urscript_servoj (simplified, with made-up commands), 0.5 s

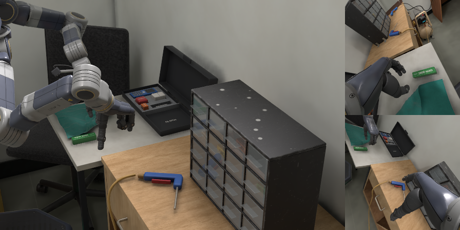R joints 78 72 -40 65 85 -111 -64, 407 -523 225, 0 0 -100, 67 74 0, 96, tips 15 -12 123, 23 106 124, 6 106 125, -10 40 66, -22 39 60. L joints 19 66 -96 105 45 -59 34, 375 -88 54, 0 0 -100, -52 85 0, 36, tips 15 -22 124, 24 -72 126, 7 -72 126, -10 -41 66, -22 -39 60. Torso joints 552. Base. Camera 314 -1838 996, 17 86 -48, 98 -19 0
right: servoj([1.3535, 1.2517, -0.6938, 1.1314, 1.4866, -1.9323, -1.1211])
right: rq_move(0)
right: set_thumb([0.015, -0.012, 0.123])
right: set_index([0.023, 0.106, 0.124])
right: set_middle([0.006, 0.106, 0.125])
right: set_ring([-0.010, 0.040, 0.066])
right: set_little([-0.022, 0.039, 0.060])
left: servoj([0.3294, 1.1460, -1.6838, 1.8369, 0.7864, -1.0266, 0.6021])
left: rq_move(161)
left: set_thumb([0.015, -0.022, 0.124])
left: set_index([0.024, -0.072, 0.126])
left: set_middle([0.007, -0.072, 0.126])
left: set_ring([-0.010, -0.041, 0.066])
left: set_little([-0.022, -0.039, 0.060])
set_torso([0.552])
set_base([0.000, 0.000, 0.0000])

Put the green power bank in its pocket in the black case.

right: servoj([1.3538, 1.2495, -0.6944, 1.1333, 1.4857, -1.9315, -1.1210])
right: set_middle([0.005, 0.106, 0.125])
right: set_little([-0.021, 0.039, 0.060])
left: servoj([0.2362, 1.1720, -1.7003, 1.8106, 0.9312, -0.9298, 0.3742])
left: set_thumb([0.015, -0.021, 0.124])
left: set_little([-0.021, -0.039, 0.060])
set_torso([0.553])
set_base([0.000, 0.000, 0.0001])
